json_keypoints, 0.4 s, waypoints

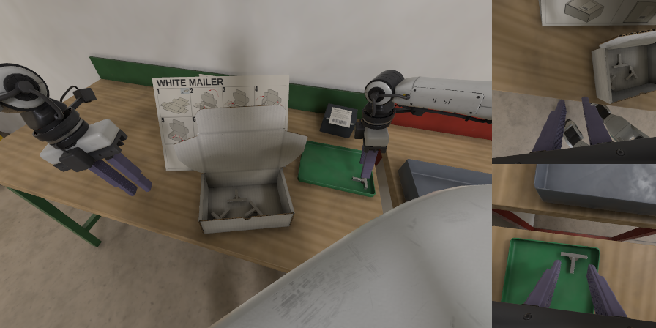R 316 -569 73, -17 -16 -97, -67 74 0, 48. L 505 37 162, -13 -28 -95, -40 -86 31, 30. Base. Head -30 48. Camera 138 -39 553, 58 -33 -74, -50 -87 0
{"right": {"points": [336.9, -549.1, 189.3, 338.9, -593.7, 72.9, 293.1, -543.4, 72.7]}, "left": {"points": [520.2, 71.0, 276.5, 494.9, 15.7, 170.1, 514.8, 58.8, 154.7]}, "base": [0.0, 0.0, 0.000], "head": [-0.523, 0.839]}

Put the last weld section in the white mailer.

{"right": {"points": [337.9, -551.7, 141.3, 333.3, -589.0, 24.7, 300.2, -553.6, 24.8]}, "left": {"points": [519.5, 71.0, 276.6, 494.2, 16.1, 170.0, 514.0, 59.3, 154.8]}, "head": [-0.521, 0.838]}
